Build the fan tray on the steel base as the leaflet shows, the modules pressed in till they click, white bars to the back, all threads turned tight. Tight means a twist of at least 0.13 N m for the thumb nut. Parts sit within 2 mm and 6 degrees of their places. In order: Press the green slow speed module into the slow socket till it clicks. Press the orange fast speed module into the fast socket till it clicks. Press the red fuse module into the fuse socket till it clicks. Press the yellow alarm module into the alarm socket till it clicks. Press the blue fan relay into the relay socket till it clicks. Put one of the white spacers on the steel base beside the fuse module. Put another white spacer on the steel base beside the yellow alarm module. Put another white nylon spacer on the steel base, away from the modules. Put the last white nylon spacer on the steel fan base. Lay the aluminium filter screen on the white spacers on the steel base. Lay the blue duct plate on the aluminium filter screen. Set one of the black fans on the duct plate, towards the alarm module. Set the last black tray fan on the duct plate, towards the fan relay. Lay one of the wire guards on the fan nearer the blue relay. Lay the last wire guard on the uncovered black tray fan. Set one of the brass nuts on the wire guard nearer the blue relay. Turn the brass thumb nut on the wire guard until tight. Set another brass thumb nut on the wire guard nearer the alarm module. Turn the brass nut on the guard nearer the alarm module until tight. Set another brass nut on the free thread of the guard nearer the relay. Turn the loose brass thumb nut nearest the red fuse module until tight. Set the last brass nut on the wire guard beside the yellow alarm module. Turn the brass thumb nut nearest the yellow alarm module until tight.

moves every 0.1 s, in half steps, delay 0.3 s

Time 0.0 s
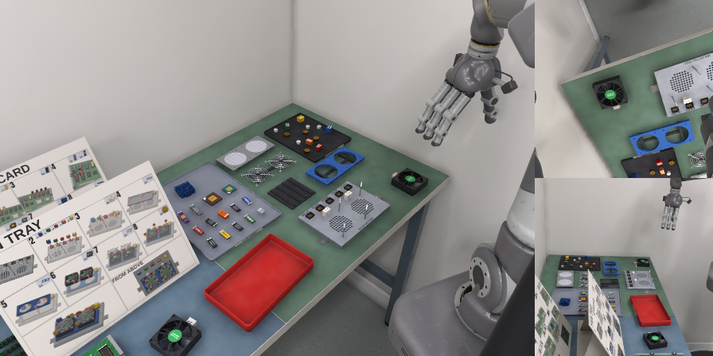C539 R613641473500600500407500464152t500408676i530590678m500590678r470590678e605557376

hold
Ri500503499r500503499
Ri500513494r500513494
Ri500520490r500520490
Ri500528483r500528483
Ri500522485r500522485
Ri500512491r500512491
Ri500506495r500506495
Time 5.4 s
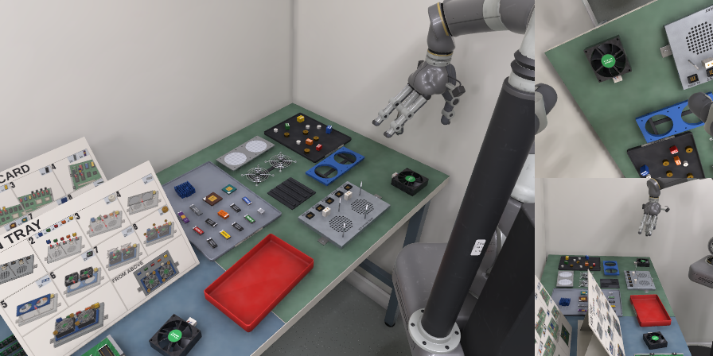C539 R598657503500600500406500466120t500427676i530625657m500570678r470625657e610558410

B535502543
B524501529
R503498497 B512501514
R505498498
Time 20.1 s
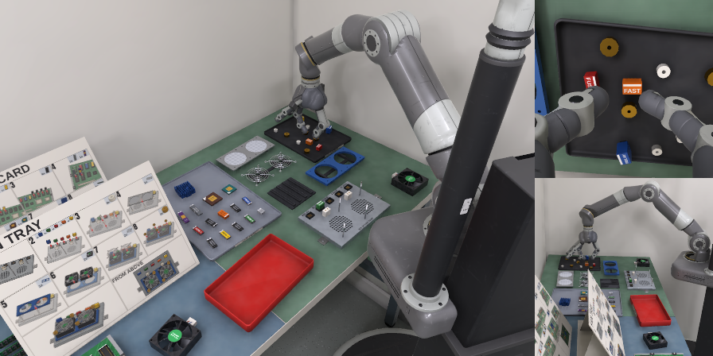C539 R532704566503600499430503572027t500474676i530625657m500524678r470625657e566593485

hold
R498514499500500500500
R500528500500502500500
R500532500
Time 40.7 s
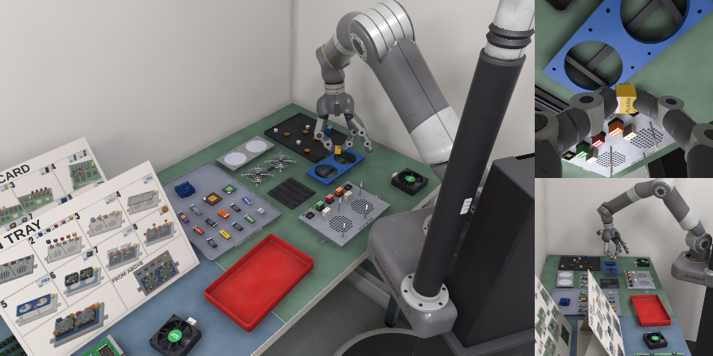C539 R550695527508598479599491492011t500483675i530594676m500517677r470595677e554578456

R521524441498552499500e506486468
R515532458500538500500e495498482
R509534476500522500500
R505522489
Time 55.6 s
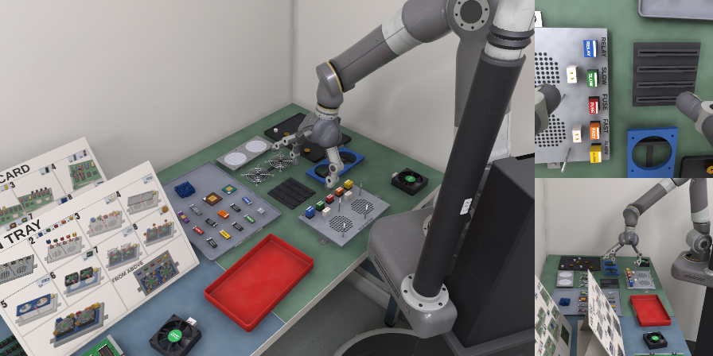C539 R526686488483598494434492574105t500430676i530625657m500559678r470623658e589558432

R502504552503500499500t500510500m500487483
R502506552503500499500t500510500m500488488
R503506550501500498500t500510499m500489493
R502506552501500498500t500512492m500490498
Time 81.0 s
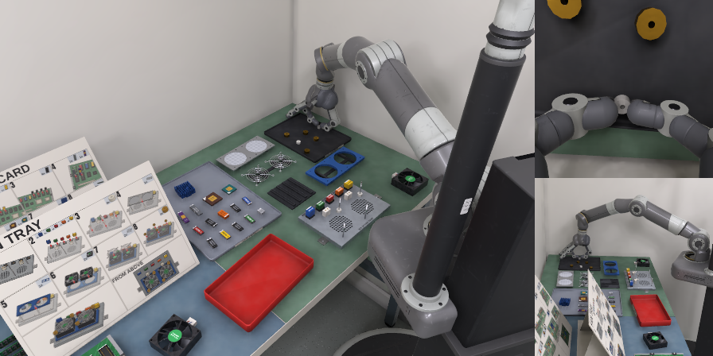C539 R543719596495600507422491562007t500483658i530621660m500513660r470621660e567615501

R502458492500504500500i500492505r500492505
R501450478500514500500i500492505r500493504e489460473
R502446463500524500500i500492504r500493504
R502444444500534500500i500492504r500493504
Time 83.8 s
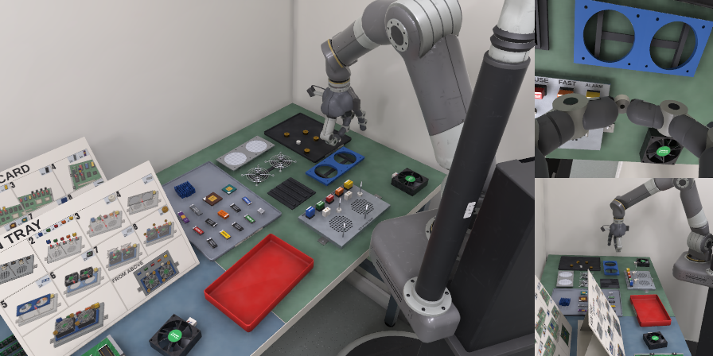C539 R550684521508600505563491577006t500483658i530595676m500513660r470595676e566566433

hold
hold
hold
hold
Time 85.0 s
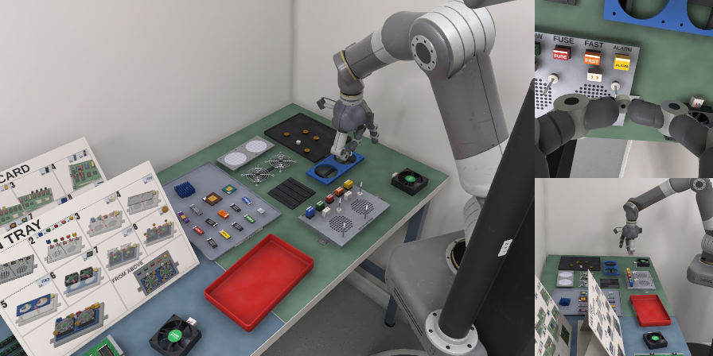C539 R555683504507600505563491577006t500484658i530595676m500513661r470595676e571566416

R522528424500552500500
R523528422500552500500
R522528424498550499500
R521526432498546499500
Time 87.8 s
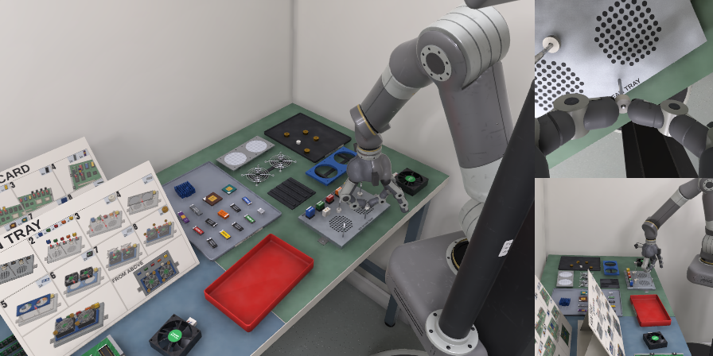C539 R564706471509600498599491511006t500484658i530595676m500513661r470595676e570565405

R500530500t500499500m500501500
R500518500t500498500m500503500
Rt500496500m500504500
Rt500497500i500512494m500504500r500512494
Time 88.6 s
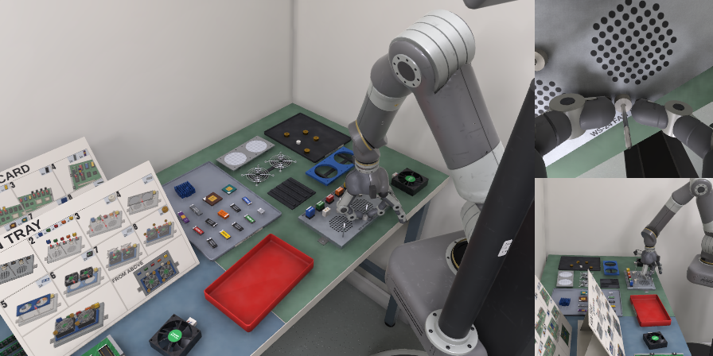C539 R564716471509600498599491511013t500481658i530597675m500517661r470597675e562570411

R485428537500502500500i500505495r500510492
R472446569i500505496r500506495
R460468596502502501500r500504497
R454482609502504501500
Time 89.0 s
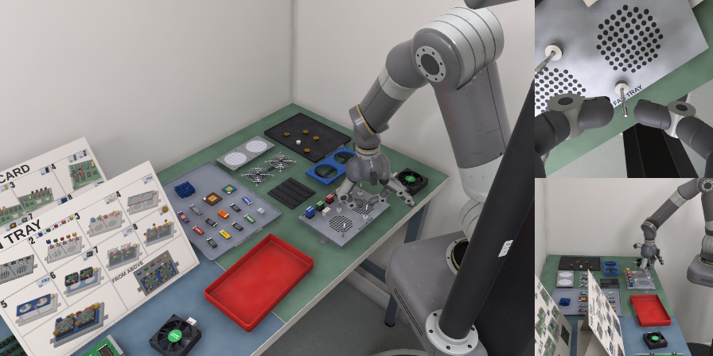C539 R563704473508600499599492511016t500479658i530618663m500519660r470620661e569565406

R454490609504504502500i500505496
R456494609
R456496609503502504500i500502498
R453500610503504504500
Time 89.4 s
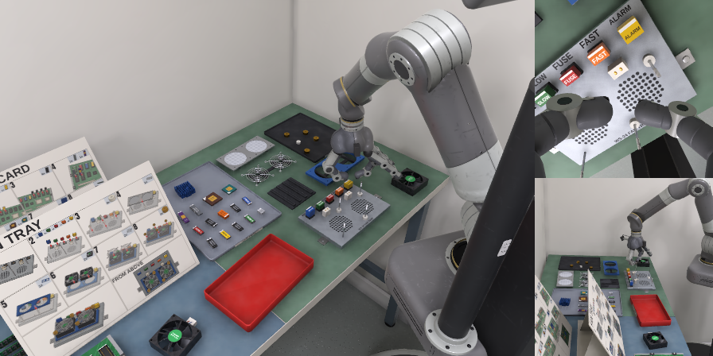C539 R554697494508600499599492508017t500479658i530622660m500519660r470625657e562570413

R453504610505504504500
R454506609505502504500
R456508609505502504500
R456512609505504504500
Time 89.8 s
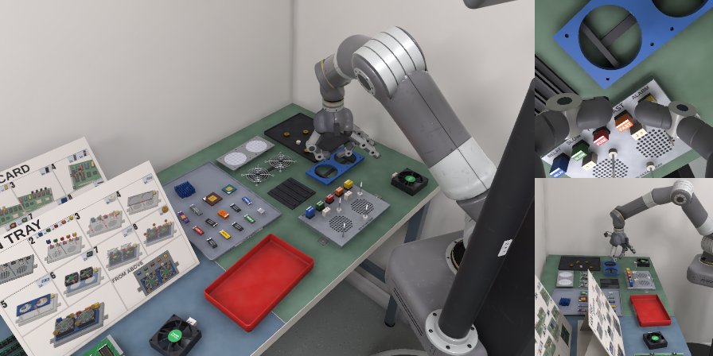C539 R544696519507600500600493505017t500479658i530624657m500519660r470625657e551582429

R454514609505504504500
R458518600
R462520590505502504500
R466522581
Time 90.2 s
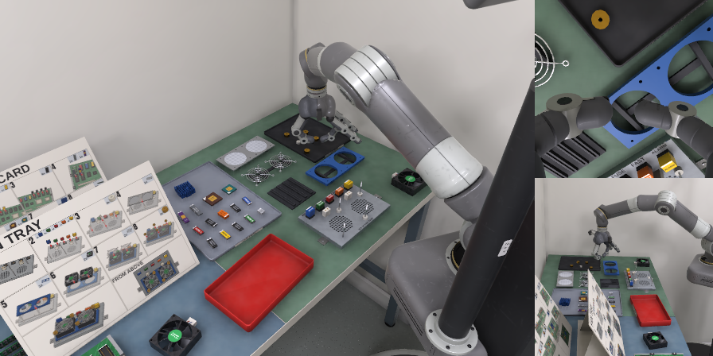C539 R534699543505600502600495503017t500479658i530625657m500519660r470625657e547597447

R471526571503502504500
R474530561503502504500
R482534544
R489536528504502502500
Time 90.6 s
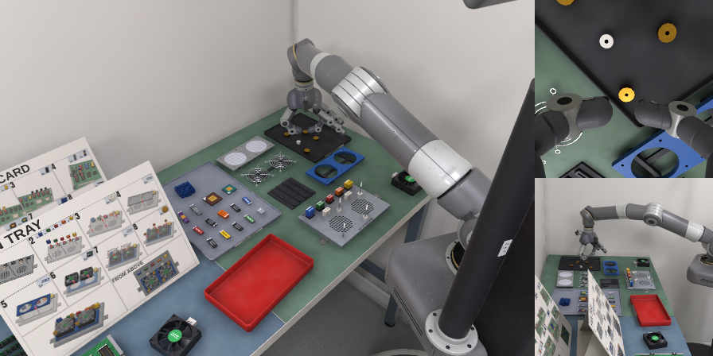C539 R526703562504600503600496501017t500479658i530625657m500519660r470625657e549616464

R493522514
hold
hold
hold
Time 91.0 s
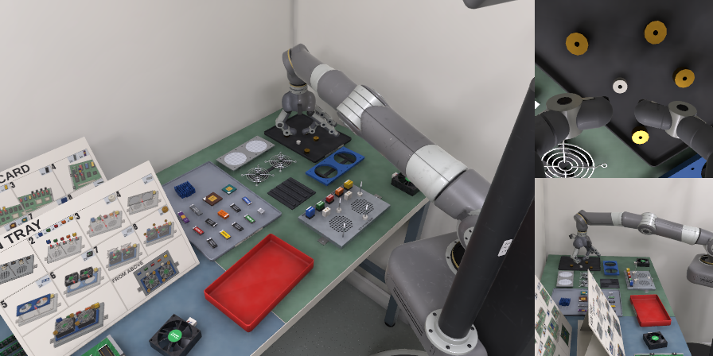C539 R523711571504600504600496500017t500479658i530625657m500519660r470625657e554633475

hold
R500500500
R500506500
R500520500
R500532500502502501500
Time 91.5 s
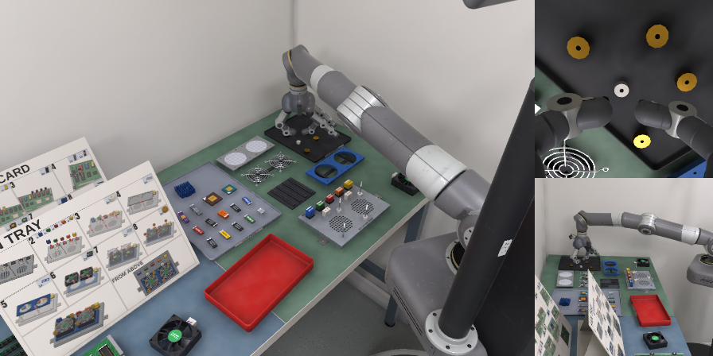C539 R522711571503600505600497500017t500479658i530625657m500519660r470625657e554634475

R500532500
R500524500t500505500m500495500
R502516501
R500508500t500505500m500495500
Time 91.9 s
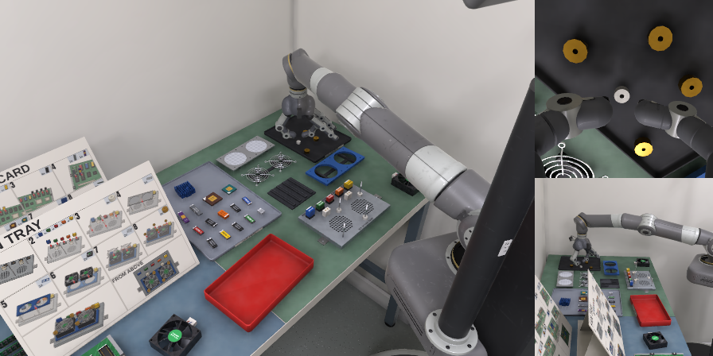C539 R522715571503600505600497499017t500479658i530625657m500519660r470625657e553634475

Rt500504500m500495500
R500500500t500503500m500495500
Rt500501500m500499500
Rt500500499i500499501m500497498r500499501
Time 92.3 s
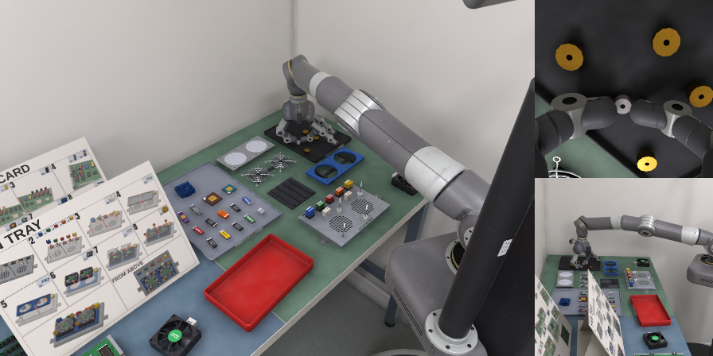C539 R522719571503600506600497499009t500483658i530625657m500515660r470625657e553636475

Rt500502497i500494505m500495496r500494505
Rt500504497i500493506m500492496r500493506
Ri500492506m500493496r500493506
R500496500t500505497i500492506r500492506
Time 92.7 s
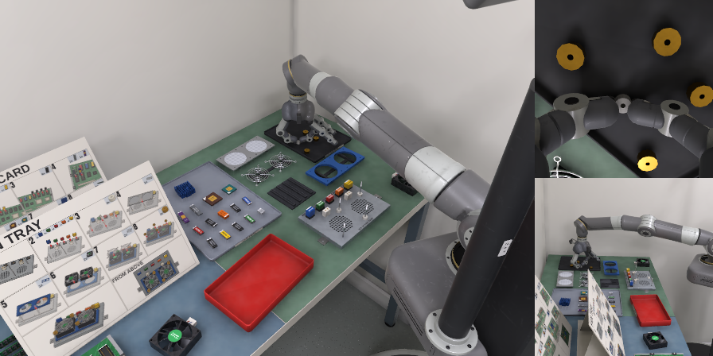C539 R522719571503600506600497499006t500483658i530624657m500513660r470624657e553636475

R500488500i500492506r500492506
R501478498i500492505r500492506
R503470493i500492505m500492496r500492505
R504462482i500492505r500492505
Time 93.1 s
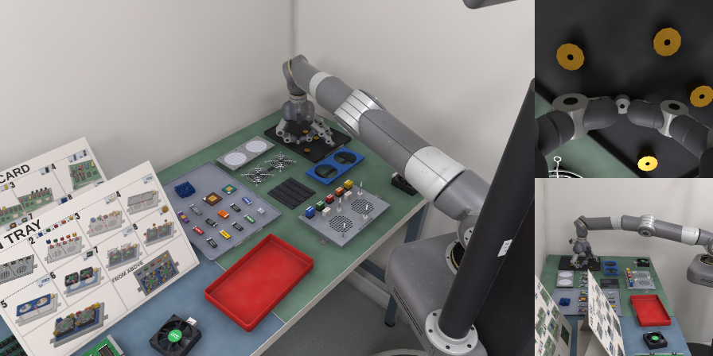C539 R522718571503600506600497499006t500483658i530615664m500513660r470617664e553636475

R507458466i500492505
R509460447i500492505r500494503e467426443
R512462431498498499500e466422431
R518466420r500495502e476414423
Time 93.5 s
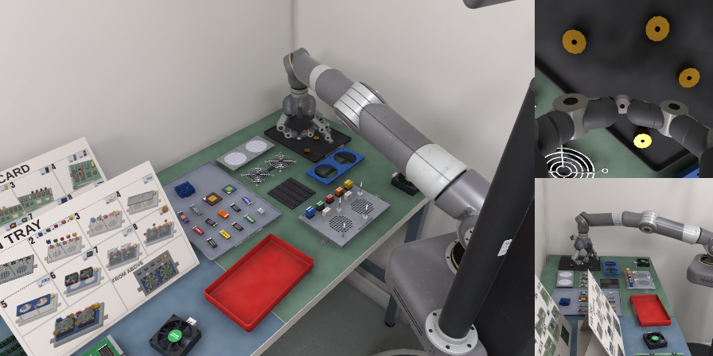C539 R523711568503600506600498499006t500483658i530605671m500513660r470605671e552630472

R520470410499498497500i500499500r500495502e483414419
R522472405499496497500r500495502e491418416
R521476404
R521480404498498499500i500498501
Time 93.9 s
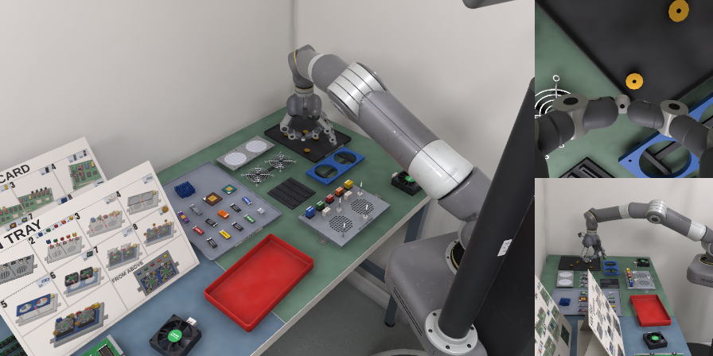C539 R526703552502600506600498500006t500483658i530598675m500513660r470599674e545611458

R522482402498496499500
R521484399499496497500
R520486401499498497500
R522488402499498497500
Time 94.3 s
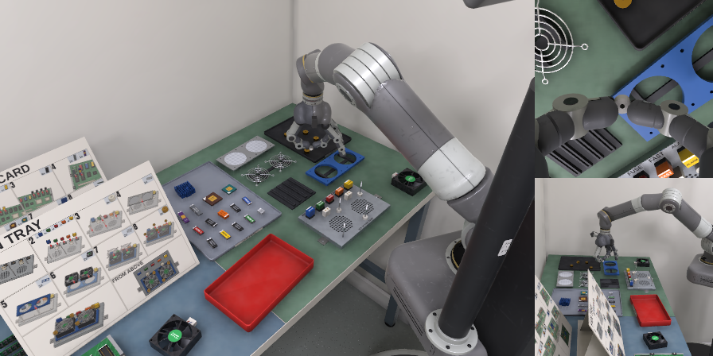C539 R531698531502600506600498502006t500483658i530597676m500513660r470595676e545593439

R523490403498498499500
R522490402498496499500
R520492401
R520494401499498497500
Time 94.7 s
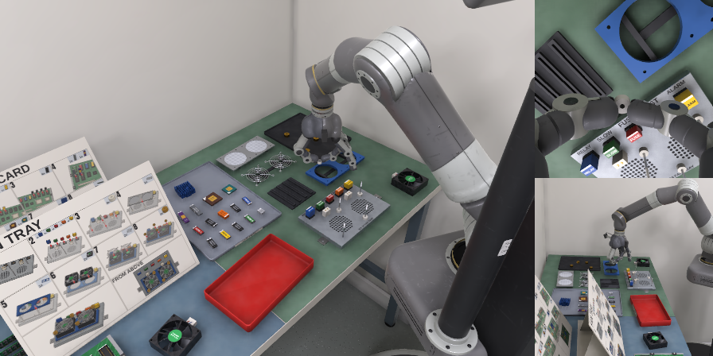C539 R535696508502600506600498505006t500483658i530596676m500513660r470595676e551579422

R520494401499496497500e553466439
R521496404
R520500406498498499500e577466463
R519502407498498499500e594466484
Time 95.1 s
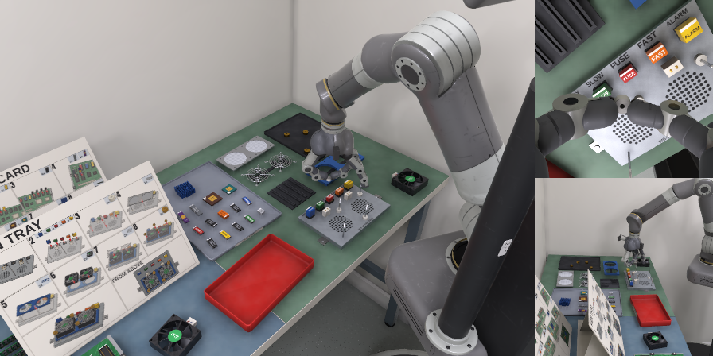C539 R540694486502600506600498507006t500483658i530596676m500513660r470595676e562569407

R519506412498498499500e603470506
R517510422498498499500e594478522
R513514444498498499500e557490520
R507514466e523496508
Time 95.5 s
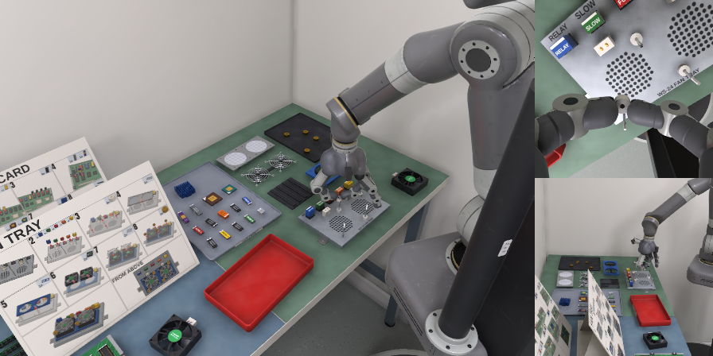C539 R544695464502600506600498509006t500483658i530596676m500513660r470595676e580561398

R502508486e505500503
R500502496
hold
hold
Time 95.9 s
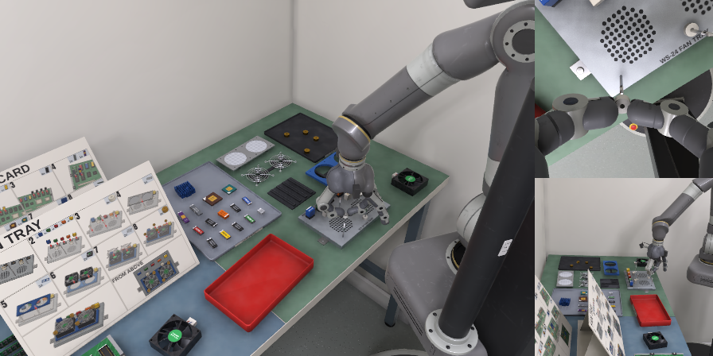C539 R547698453502600506599497510006t500483658i530596676m500513660r470595676e595558401

R500510500
R500520500
R500520500
R501514503
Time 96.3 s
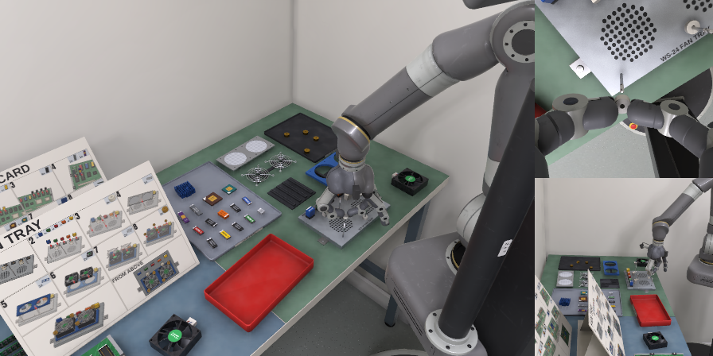C539 R547698453502600505599497510006t500483658i530596676m500513660r470595676e595558401

R502510501
R500508500
R498506499
R500506500
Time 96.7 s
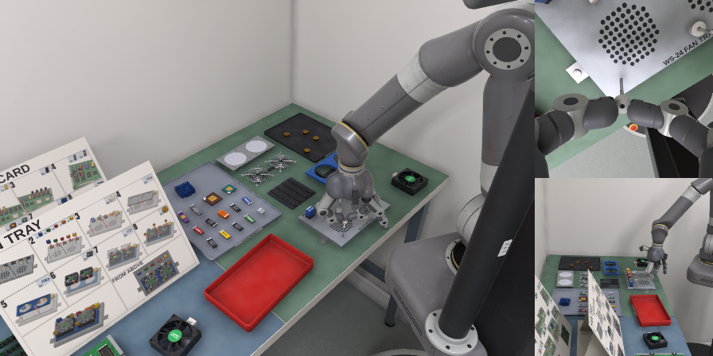C539 R547702453502600505599497510006t500483658i530596676m500513660r470595676e588559400

R502506501
R500506500
hold
hold
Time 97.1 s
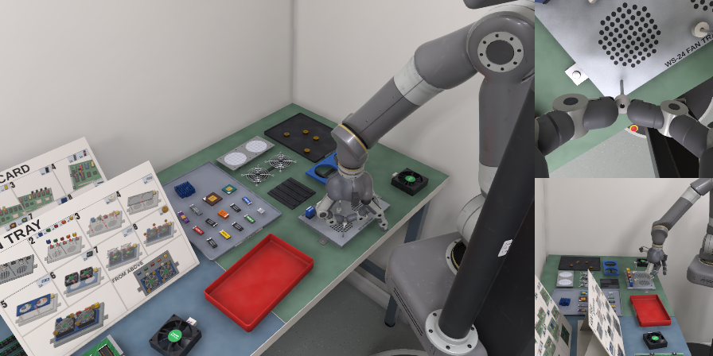C539 R547703453502600505599497510006t500483658i530596676m500513660r470595676e586559400

hold
R500516500
R500532500
R500538500
R500538500t500504498m500494497
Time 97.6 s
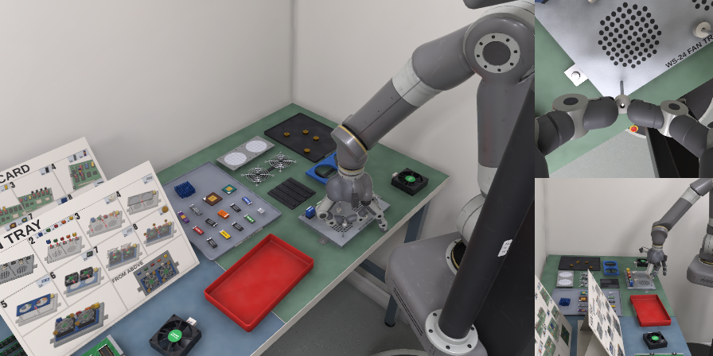C539 R546704453502600505599497510006t500483658i530596676m500513660r470595676e585560399

R500534500t500501499m500498499
R500530500t500499500m500501500
R500518500t500497500m500502500
Rt500496500m500504500
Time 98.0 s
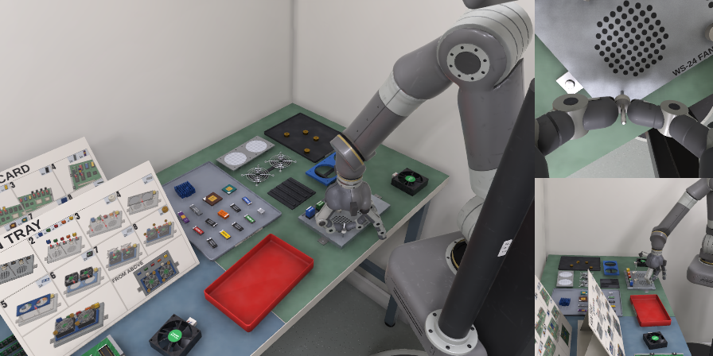C539 R547712453502600505599497510006t500483658i530596676m500513660r470595676e575563400

Rt500498500i500512493m500504500r500512494
R503496499i500517490r500520489
R500484500i500518489r500520488
R500468500i500516489r500516489
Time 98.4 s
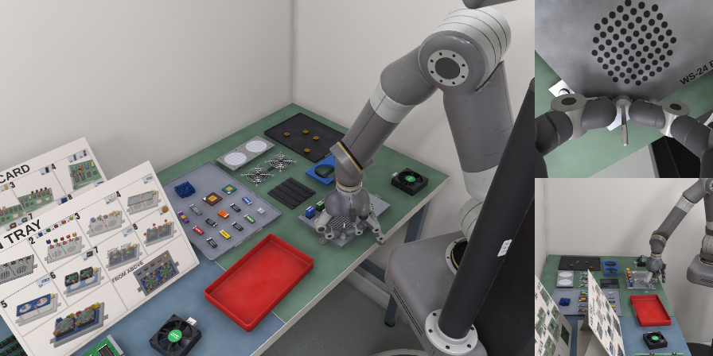C539 R546716453502600505599497510010t500481658i530596676m500515660r470595676e570565402

R500450500i500513490r500511491
R500436500r500507494
R500426500i500505496r500503497
R501424498r500505496
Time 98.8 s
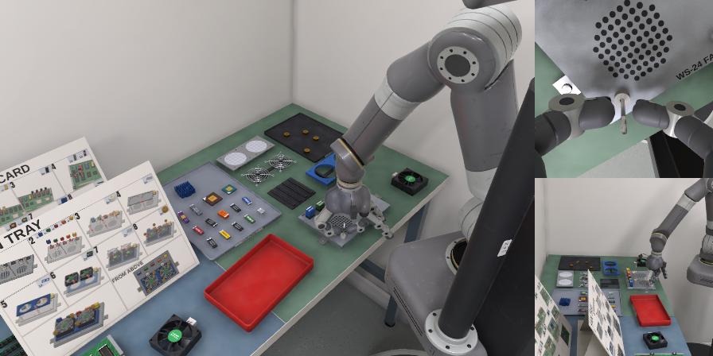C539 R546712453502600505599498510014t500480658i530615665m500517660r470617664e575563400

R501434498i500501499
R501446503
R499470502501500498500r500501499
R500490500i500503497
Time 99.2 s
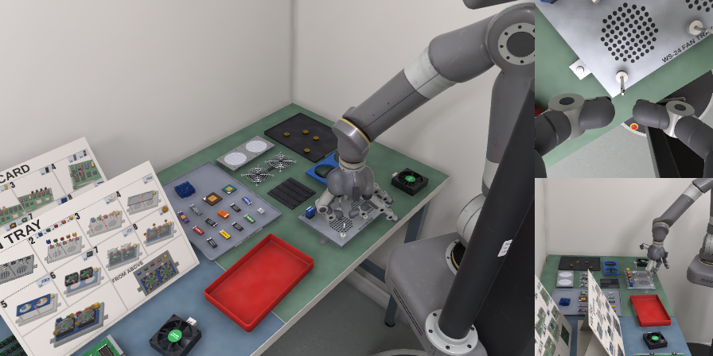C539 R546697453502600505599498510014t500480658i530625657m500517660r470621660e596558402

hold
R500500500
Rt500500501
Rt500492509i500499501m500509508r500495504
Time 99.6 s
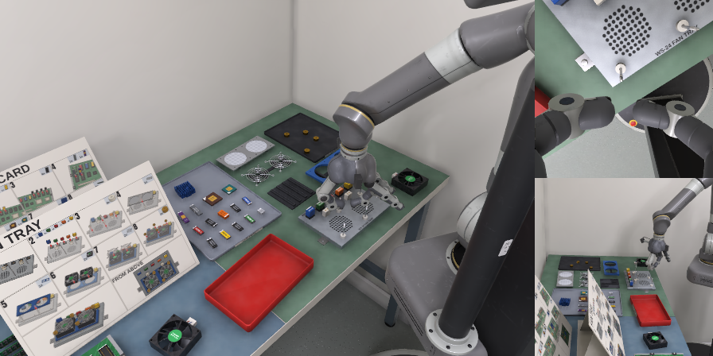C539 R547689453502600506599497510014t500480658i530622660m500517660r470625657e608557407

Rt500470520i500488509m500531519r500485512
Rt500446520i500481513m500550519r500474517
Rt500439510i500473516m500556510r500472517
Rt500453500i500479511m500539501r500479511
